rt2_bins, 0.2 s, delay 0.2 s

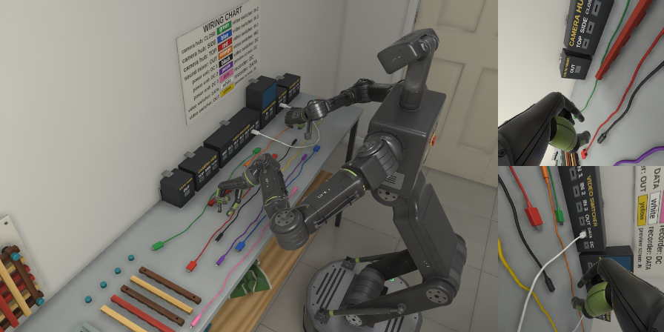R 487 -214 915, 13 -60 -79, 98 22 0, 9, tips 15 30 125, 15 64 125, 6 43 75, -10 40 66, -21 39 60. L 467 378 917, 0 60 -80, -100 -1 -1, 9, tips 15 -30 124, 15 -64 126, 6 -43 74, -10 -41 66, -21 -39 59. Base. Camera -135 1199 1911, 41 -67 -62, -86 -51 -1

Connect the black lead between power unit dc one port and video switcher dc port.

0 126 133 119 128 128 123 231 128 128 128 128 128 128 128 128 128 128 128 128 128 128 128 126 141 119 127 129 136 230 128 128 128 128 128 128 128 128 128 128 128 128 128 128 128 128 128 128
